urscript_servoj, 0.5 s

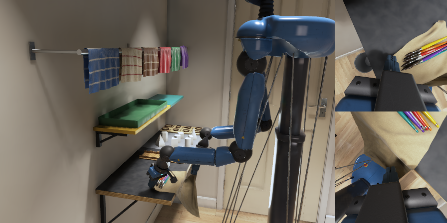R joints -17 -22 107 14 -67 -40, 335 -84 782, 23 31 -92, 81 -59 0, 2. L joints -1 -3 91 17 -62 -37, 507 148 795, 42 -27 -86, -55 -84 0, 2. Torso joints 738. Base. Camera 106 1441 1468, 24 -95 -22, -97 -25 2
servoj([-0.3005, -0.3790, 1.8677, 0.2467, -1.1778, -0.6987]) # right
rq_move(250) # right
servoj([-0.0199, -0.0543, 1.5857, 0.3048, -1.0908, -0.6385]) # left
rq_move(250) # left
set_torso([0.738])
set_base([0.000, 0.000, 0.0000])

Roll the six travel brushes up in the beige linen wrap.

rq_move(253) # right
servoj([-0.0007, 0.0257, 1.5018, 0.3490, -1.1212, -0.7452]) # left
rq_move(251) # left
